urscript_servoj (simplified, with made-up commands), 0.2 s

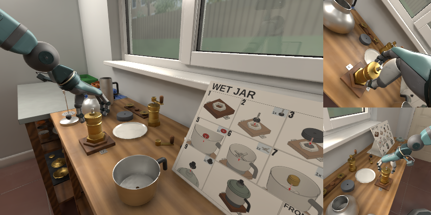R joints -7 13 121 9 -3, 563 73 911, 1 -3 -100, 99 16 1, 64, tips 14 7 124, 24 86 125, 6 86 125. Torso joints 530. Base. Camera 398 -480 1152, 62 70 -36, 75 -66 2
servoj([-0.1176, 0.2207, 2.1097, 0.1579, -0.0479])
rq_move(86)
set_thumb([0.014, 0.007, 0.124])
set_index([0.024, 0.086, 0.125])
set_middle([0.006, 0.086, 0.125])
set_torso([0.530])
set_base([0.000, 0.000, 0.0000])

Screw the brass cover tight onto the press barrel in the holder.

servoj([-0.1545, 0.2005, 2.1670, 0.0460, -0.5109])
set_thumb([0.015, 0.008, 0.124])
set_middle([0.006, 0.085, 0.125])
set_base([0.000, 0.000, -0.0001])
